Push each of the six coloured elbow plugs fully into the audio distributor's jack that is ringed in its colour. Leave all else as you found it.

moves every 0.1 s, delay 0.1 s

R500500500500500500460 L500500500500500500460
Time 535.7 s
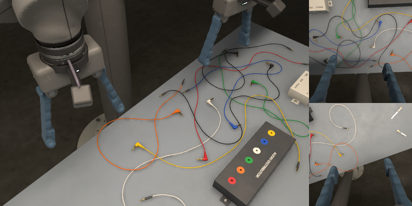C549 R468605331500600500418500443124e390552358 L545615395500600500418500443124e600565456

R504501500500501500460 L500501496499500502460
R510504500500503500460 L500502491497499505460
R521508501500506500500 L500503481494498511460
R532513502500509500460 L499505472490497517460
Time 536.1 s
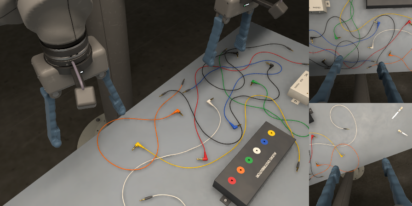C549 R470606331500600500416500445103e391552358 L545615393496600498418495443085e600566457

R543517502500512500460 L499507462487496522460
R550521502500514500460 L499508456485495526460
R553522502500515500460 L499509452484495528473
R554524503500515500478 L500509450484494529500e491542514
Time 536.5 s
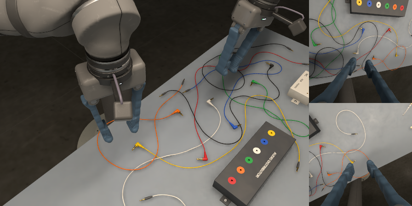C549 R486612332499600501409500459028e404553357 L544617379469593483427465442015e600576463

R554524503500515499500 L500509450484495529500e487544508
R555525503500515499500 L500509449484495529500
R554526502500515499500 L501510451485495528500
R554528502499514500500 L502511454487495526500
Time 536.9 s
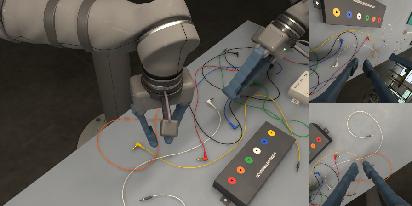C549 R505621333499600502403500477014e425557360 L544621361440572465449432448014e595591465

R551528502499513500500 L501511460489496522500
R547528502499511499500 L500511467492497517500
R539527502499509499500 L500510477494498511500
R530525500499506499500 L500508486
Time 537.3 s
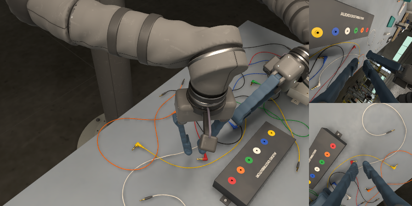C549 R523631334499600503400499493014e447562369 L544625348425549455471415455014e587602460

R520520500 L500505494
R511514500
R504508499
hold
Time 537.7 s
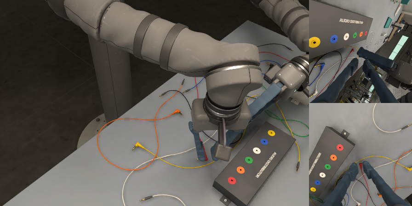C549 R530638334500600502400500497014e461565379 L545626345424546454474414457014e585605458

hold
hold
R500501500500501500500
R500503504
R500505508500502500500
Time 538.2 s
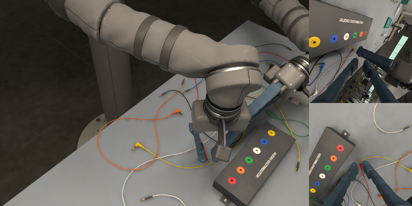C549 R530639334500600502400500497014e461566379 L544626345425546453473414457014e585605458

R499508511500502500500
R499509512500502500500
R499509510
R500507506500501500500
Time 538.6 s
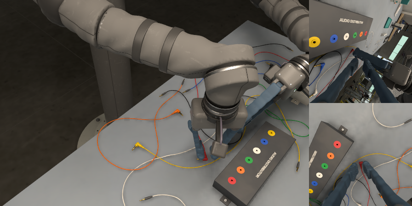C549 R530641337500600502400500499014e457568376 L544626345425546453474414457014e585605458

R500507503
R500507502
R499508501
R500507500
